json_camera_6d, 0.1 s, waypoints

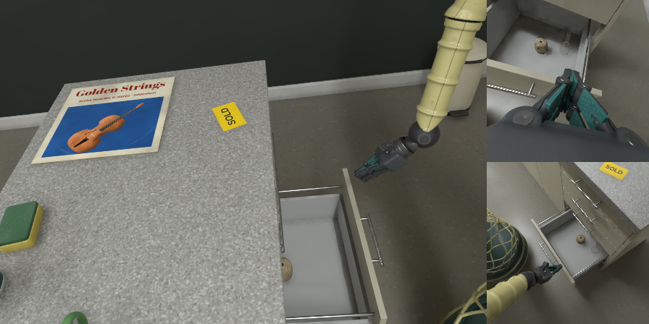R 399 43 1249, -61 55 57, 0 -72 70, 0. Camera 1295, -13 -70 -71
{"arm": {"position": [0.399, 0.043, 1.249], "rotation": [-0.793, -0.422, -0.440, -0.003, -0.718, 0.696], "gripper": 0.000}}

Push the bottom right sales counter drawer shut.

{"arm": {"position": [0.429, 0.077, 1.284], "rotation": [-0.793, -0.423, -0.439, -0.003, -0.717, 0.697], "gripper": 0.000}}
